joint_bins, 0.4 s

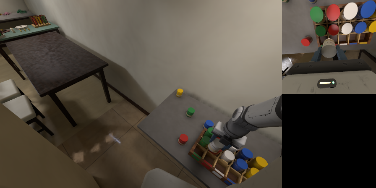R joints 10 7 140 2 32 7, 376 -51 186, 1 1 -100, -30 -95 -2, 47. Torso joints 539. Base. Camera -3 184 773, 64 30 -71, 42 -91 0

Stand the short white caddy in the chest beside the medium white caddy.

171 141 138 126 105 88 91 128 128 128 128
